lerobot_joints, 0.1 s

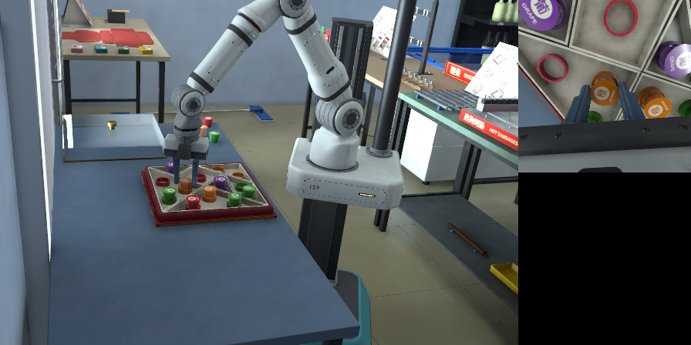R joints 52 29 112 0 40 122, 358 -387 831, -1 1 -100, -9 100 1, 37. Torso joints 415. Base. Camera 1694 -29 1478, -91 -11 -40, -16 98 9
{"j1.pos": 52.4, "j2.pos": 28.9, "j3.pos": 111.8, "j4.pos": -0.2, "j5.pos": 39.8, "j6.pos": 122.4, "grip.pos": 33, "t1.pos": 414.8, "forward.pos": 0.0, "left.pos": 0.0, "turn_left.pos": 0.0}

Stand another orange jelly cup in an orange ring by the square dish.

{"j1.pos": 52.4, "j2.pos": 28.8, "j3.pos": 112.0, "j4.pos": -0.2, "j5.pos": 39.7, "j6.pos": 122.4, "grip.pos": 49, "t1.pos": 414.8, "forward.pos": 0.0, "left.pos": 0.0, "turn_left.pos": 0.0}
